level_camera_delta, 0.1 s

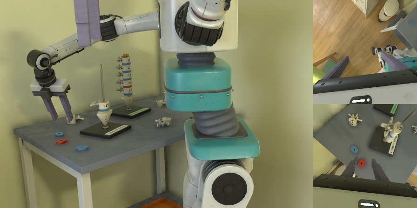R -370 426 1474, 13 90 41, 96 -1 -29, 55. L -140 76 853, 0 100 0, 0 0 100, 128. Base. Camera 1287, -1 26 97, 100 4 0

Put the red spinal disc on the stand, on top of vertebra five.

R493528499500530501500 L500500500500500500500 B500500500
